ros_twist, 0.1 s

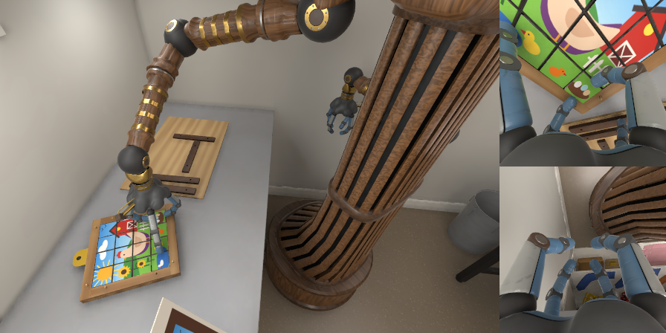R 265 -241 23, 0 0 -100, 1 100 0, 50, tips 0 -35 178, 35 0 179, 0 35 179, -35 0 179. L 234 735 26, 0 0 -100, 28 96 0, 45, tips 0 33 164, 136 0 165, 0 -31 163, -136 0 165. Base. Camera -362 755 785, 59 -41 -70, -56 -83 2

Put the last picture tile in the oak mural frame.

right_twist: {linear: {x: 0.000, y: 0.000, z: 0.000}, angular: {x: 0.00, y: 0.00, z: 0.00}}
right_gripper: {position: 0.049}
right_thumb: {thumb_x: 0.000, thumb_y: 0.000, thumb_z: 0.000}
right_index: {index_x: 0.000, index_y: 0.000, index_z: 0.000}
right_middle: {middle_x: 0.000, middle_y: 0.000, middle_z: 0.000}
right_ring: {ring_x: 0.000, ring_y: 0.000, ring_z: 0.000}
left_twist: {linear: {x: 0.005, y: 0.002, z: -0.005}, angular: {x: 0.00, y: 0.00, z: 0.00}}
left_gripper: {position: 0.042}
left_thumb: {thumb_x: 0.000, thumb_y: 0.000, thumb_z: 0.000}
left_index: {index_x: 0.000, index_y: 0.000, index_z: 0.000}
left_middle: {middle_x: 0.000, middle_y: 0.000, middle_z: 0.000}
left_ring: {ring_x: 0.000, ring_y: 0.000, ring_z: 0.000}
cmd_vel: {linear: {x: 0.000, y: 0.000}, angular: {z: 0.00}}
